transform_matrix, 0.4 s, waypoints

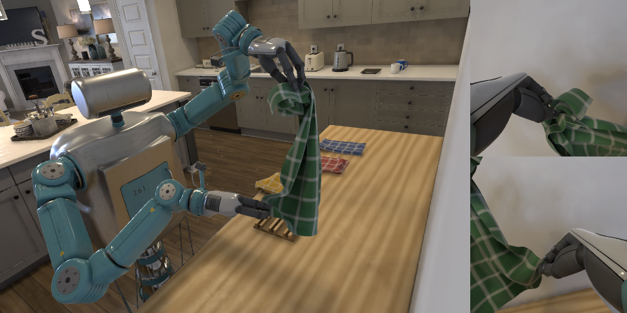R 609 -38 1211, 61 67 -42, 79 -47 39, 0, tips 15 36 126, 20 49 125, 3 47 125. L 625 92 1462, 51 6 -86, -82 32 -47, 1, tips 13 -36 125, 21 -51 126, 3 -51 127. Base. Camera 913 -517 1616, -56 71 -43, 81 57 -11
right matrix: -0.062 0.788 0.612 0.609 0.576 -0.473 0.667 -0.038 0.815 0.394 -0.425 1.211; gripper: 0.000; thumb: 0.015 0.036 0.126; index: 0.020 0.049 0.125; middle: 0.003 0.047 0.125
left matrix: -0.250 -0.822 0.511 0.625 -0.944 0.324 0.058 0.092 -0.213 -0.468 -0.858 1.462; gripper: 0.001; thumb: 0.013 -0.036 0.125; index: 0.021 -0.051 0.126; middle: 0.003 -0.051 0.127
base: 0.000 0.000 0.000

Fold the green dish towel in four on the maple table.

right matrix: -0.189 0.798 0.572 0.605 0.765 -0.245 0.595 -0.071 0.615 0.550 -0.565 1.250; thumb: 0.018 0.062 0.116; index: 0.019 0.033 0.118; middle: 0.004 0.041 0.122
left matrix: -0.228 -0.862 0.454 0.623 -0.974 0.209 -0.092 0.117 -0.015 -0.463 -0.886 1.442; gripper: 0.000; thumb: 0.017 -0.063 0.115; index: 0.020 -0.037 0.119; middle: 0.005 -0.040 0.121
